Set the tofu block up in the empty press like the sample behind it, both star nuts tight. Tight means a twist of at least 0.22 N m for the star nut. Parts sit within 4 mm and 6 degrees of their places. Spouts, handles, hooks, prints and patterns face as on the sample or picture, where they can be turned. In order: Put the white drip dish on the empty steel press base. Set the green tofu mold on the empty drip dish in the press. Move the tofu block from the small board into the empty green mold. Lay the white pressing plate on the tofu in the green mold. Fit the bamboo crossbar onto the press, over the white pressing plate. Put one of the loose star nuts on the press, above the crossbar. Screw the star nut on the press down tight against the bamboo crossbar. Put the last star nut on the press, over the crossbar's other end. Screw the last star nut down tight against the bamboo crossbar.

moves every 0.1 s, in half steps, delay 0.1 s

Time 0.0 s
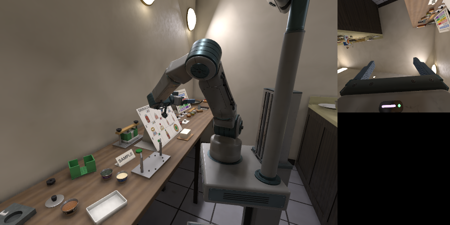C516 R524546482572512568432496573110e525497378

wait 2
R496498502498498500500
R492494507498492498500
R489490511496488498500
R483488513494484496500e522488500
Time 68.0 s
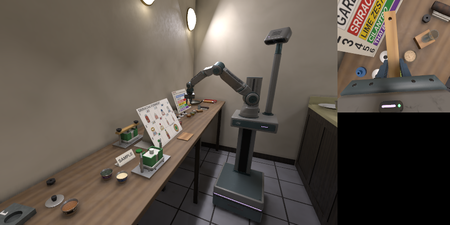C516 R552598685496594535599501510031e609503608

R470462422498468500500
R473464428500470500500
R480474447500478500500
R485484465500486500500
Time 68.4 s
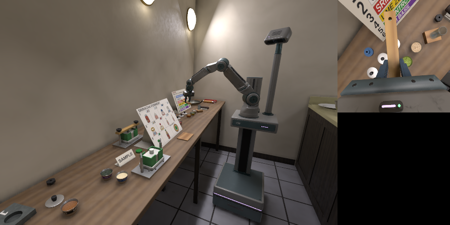C516 R547591670489594533595501531031e614496601

R493494484498492500500
hold
R502500500500500500500
hold
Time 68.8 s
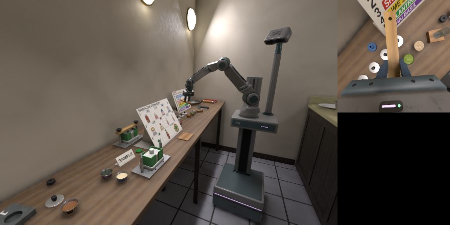C516 R546591668488594532594501534031e615495601

R500498500
hold
B507500499
B518500496
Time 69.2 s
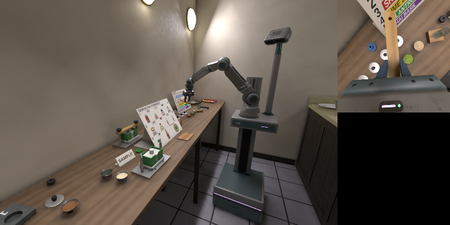C516 R546591668488594532594501534031e614495600

B531500492
B543499487
B553499484
B560499483
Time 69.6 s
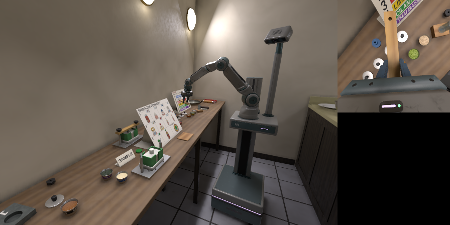C516 R539591658489594532595501531031e606495588

B565499485
B566499484
R500500500 B565499484
B561499485
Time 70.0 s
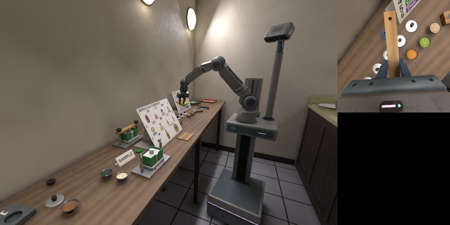C516 R527591640490594533596501527031e591495568

B554499487
B544499489
B533499493
B521500496
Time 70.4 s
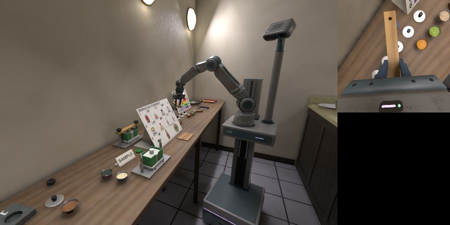C516 R519591629491594533597501523031e580495555

hold
hold
hold
hold
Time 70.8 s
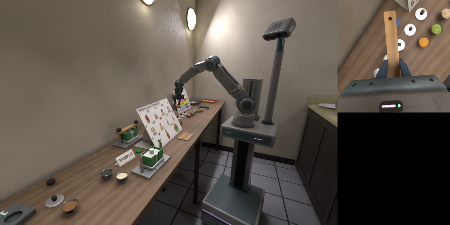C516 R518591629491594533597501523031e578495553

hold
hold
hold
R501490490500496500500
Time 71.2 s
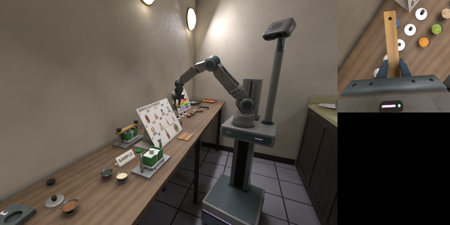C516 R518591628491594533597501523031e578495553

R501478480500490500500
R501456460500480500500
R502440446500474500500
R503428434500468500500
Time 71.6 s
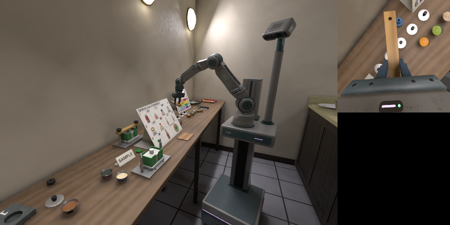C516 R518583621487594532594501535031e585489550

R503424426500464500500
R503422426500464500500
R503422426500464500500
R501428424500464498500
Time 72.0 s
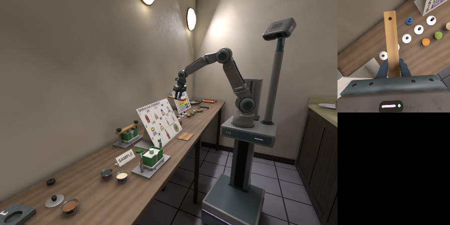C516 R518566605479594528581501558031e600480544

R496436420500464498500
R490448414500464500500
R486460411498464500500
R481472405498464500500
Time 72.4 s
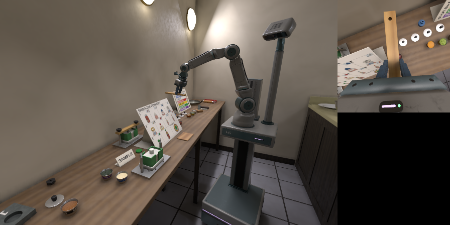C516 R517555588473594521563500577031e610476540

R475484402500464500500
R473494398500464500500
R472498394500464500500
R476498393500464500500
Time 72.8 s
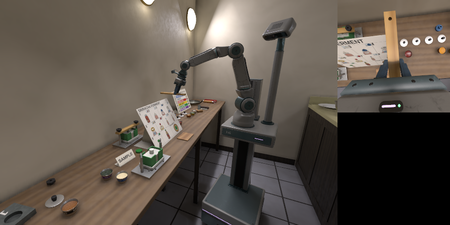C516 R511553566469594514541500591031e612475537

R480500393500464500500
R486500393500464500500
R490500390498464500500
R494500390498464500500
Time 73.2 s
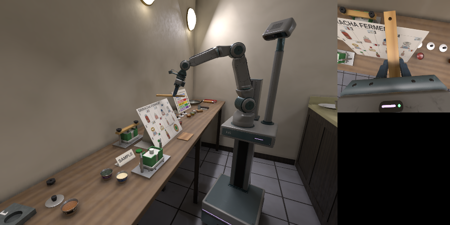C516 R508553543466594505516500599031e613475534

R498500392500464500500
R496504394500464500500
R491510398500464500500
R479520405500464500500
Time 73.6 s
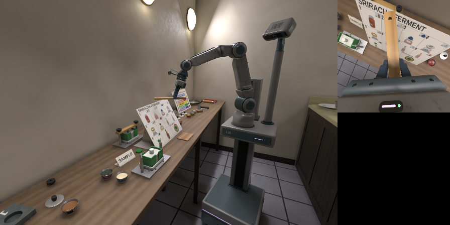C516 R507554521466594497489500599031e611476531

R470526410498464500500
R460536419498464500500
R453544425500464500500
R445552428500464500500e423536489
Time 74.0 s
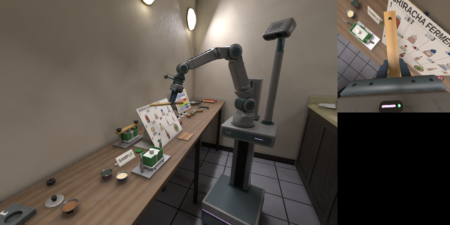C516 R499561504469594488464500593031e600480527

R439554430498464500500
R437556434498466502500
R437556434500466502500
R439556432500464502500
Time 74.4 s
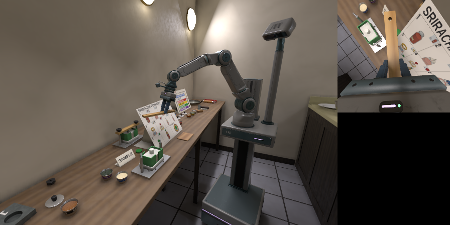C516 R486573489473594480441500581031e582491524

R437556432498464500500
R437556434498464500500
R439554434500464502500
R443552436500466502500
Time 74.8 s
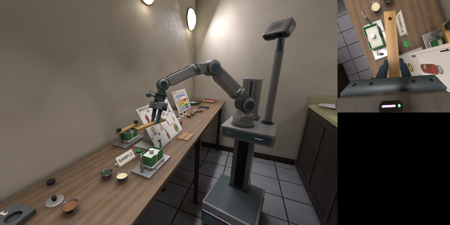C516 R473585475480594474422500562031e565508520

R448546444500470502500
R461536459498478500500
R476522474498486500500
R489508489
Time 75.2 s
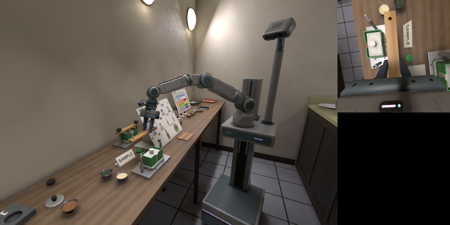C516 R465593466484594470412501548031e555526515

R496500496500498502500
R500498500
hold
hold
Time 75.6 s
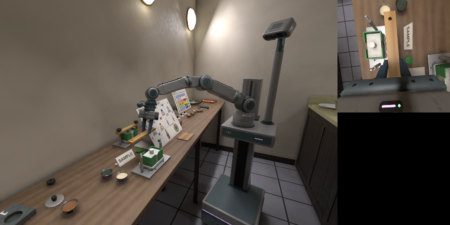C516 R464593465484594470412500547031e555526514

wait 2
R507500491
R517500479
R533502458
R546504443
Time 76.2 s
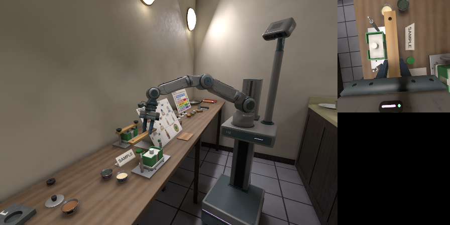C516 R468594461484594470412500548031e557524513

R551506434
R550506436
R535512455
R519516479
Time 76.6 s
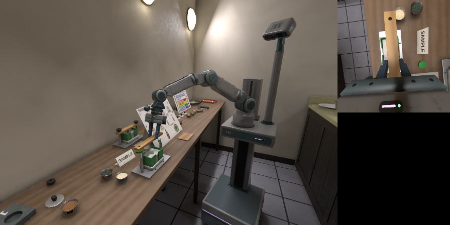C516 R477595449484594471412500547031e562519507

R506512494
hold
hold
hold
hold
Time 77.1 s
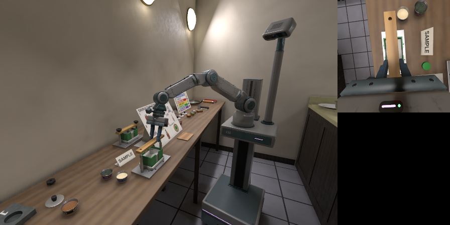C516 R478597448484594470412500547031e562519507

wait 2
R500502500
R500506500
R500510500
R500510500
R500510500
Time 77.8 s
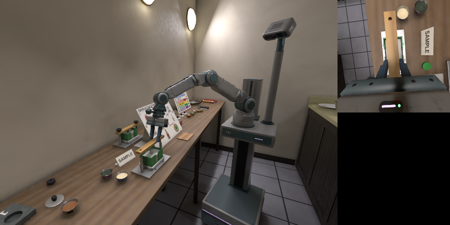C516 R478598448484594470412500547031e561520507

R500510500
R500510500
R500510500
R500510500
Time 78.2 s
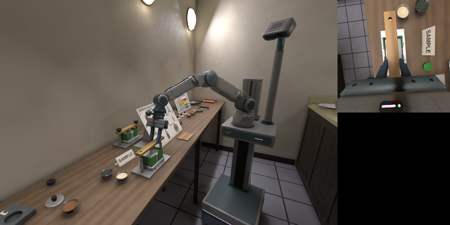C516 R478600448484594470412500547031e561520507

R500510500
R500510500
R500508500
R500508500
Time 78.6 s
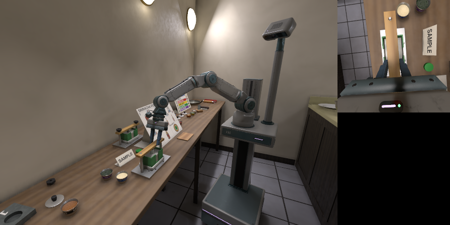C516 R478603448484594470412500547031e560521506

R500510500
R500510500
R500510500
R502508502
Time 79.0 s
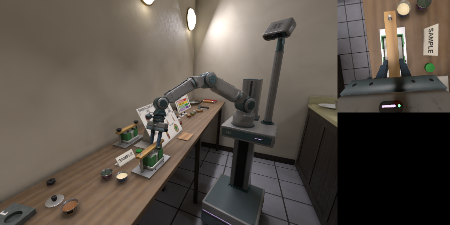C516 R478605448484594470412500547031e560522506

hold
R502508500500500500500
R500500500
hold
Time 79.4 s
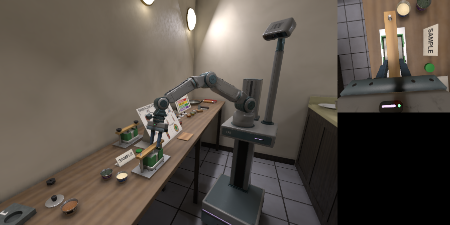C516 R478605448483594470412499547031e560522506

hold
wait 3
R500500502500500500511
hold
hold
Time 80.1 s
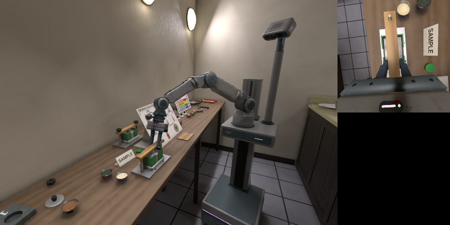C516 R478605448483594470412499547042e560522507

hold
R502494500
R502482500
R502462504500502500500
R505440514
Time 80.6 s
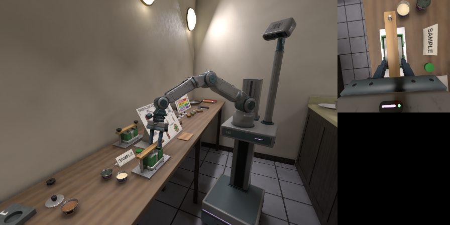C516 R478602448483594470412499548042e561520507

R519438537502506500500
R533460568504512502500
R545486591506516502503
R549498603506518500500
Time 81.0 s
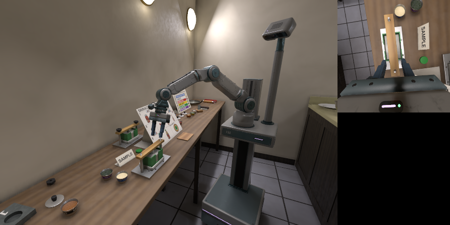C516 R483592458481594473415498553042e569506513

R551500603506518500503
R551500603506520500500
R551500601506518502503
R549500603506518502500
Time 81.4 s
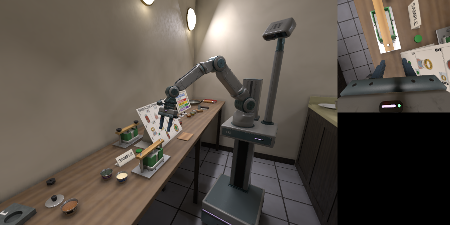C516 R493592479477595479423495564051e580493522

R549500603506518500500
R549500601506518500500
R549500603506518500500
R551500603506518500500
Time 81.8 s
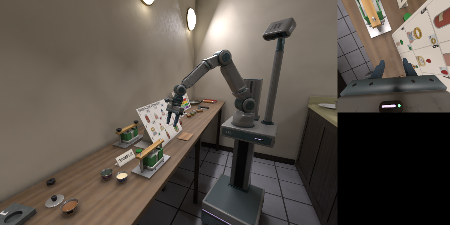C516 R504592501474596486432492573051e590485528

R551500603506520500500
R549500601506518502500
R549500601506518502500
R551500603506518500500
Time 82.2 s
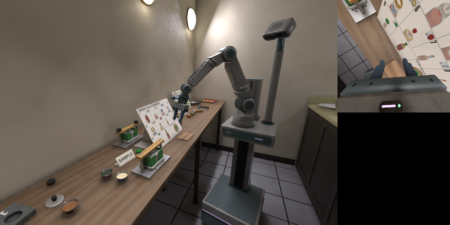C516 R514592522472596494443488581051e600480533

R549500599506518500500
R547500593506516500500
R538500578504514500500
R526500554504510500500
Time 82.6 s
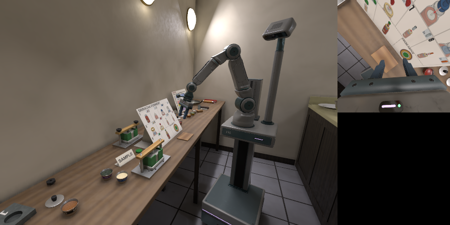C516 R524592542471596501453485587051e607477537

R514500529502506500500
R507500512
R502500504
hold
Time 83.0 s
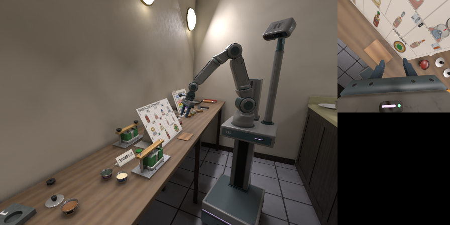C516 R527592548471596503457484589051e609477538

hold
hold
hold
B494500500
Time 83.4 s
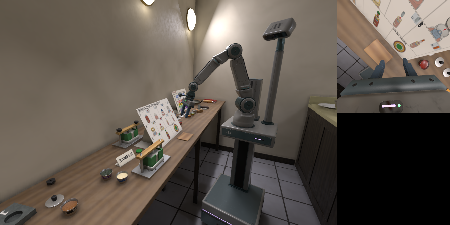C516 R527592548471596503457484589051e609477538

B484500499
B470500498
B458500497
B448500497
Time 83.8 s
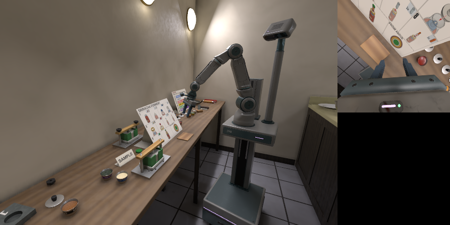C516 R534592557471596503457484589051e615477547

B441500496
B436500496
B434500495
B435500495
